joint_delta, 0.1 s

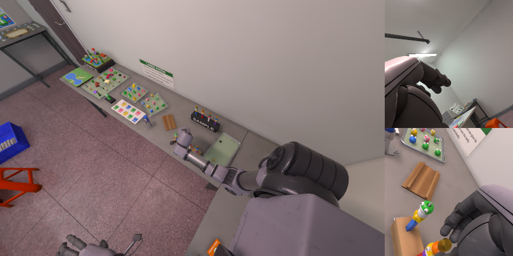R joints 2 0 87 -28 -65 52, 470 -344 163, -1 1 -100, 70 -72 -1, 21, tips 15 29 124, 22 65 125, 5 65 125, -11 40 66, -27 37 59. L joints -26 8 136 136 32 -134, 443 258 383, 75 26 -61, -59 -16 -79, 96, tips 15 12 123, 26 -105 124, 5 -106 125, -16 -106 122, -40 -102 103. Torso joints 666. Base. Camera 197 -55 983, 28 -42 -87, -83 -55 0

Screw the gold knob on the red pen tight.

R462567567725577191499t500499500i500500500m500500500r500500500l499500499 L500499500499499500500 B500500500
